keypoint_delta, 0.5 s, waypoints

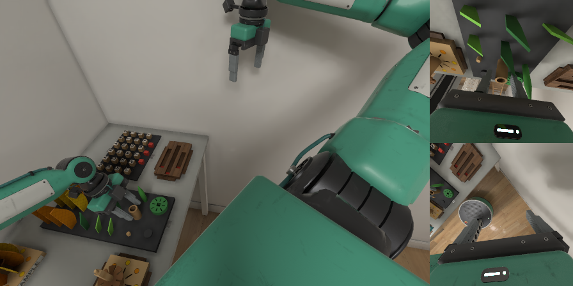R 91 250 545, 0 100 0, 67 0 74, 110. L -264 590 281, 45 89 -8, 18 0 98, 42. Base. Camera 653, 0 71 70, 100 0 0

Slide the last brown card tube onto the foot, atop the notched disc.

R499500500501500501501500501 L501487500497500482503500517 B500500500
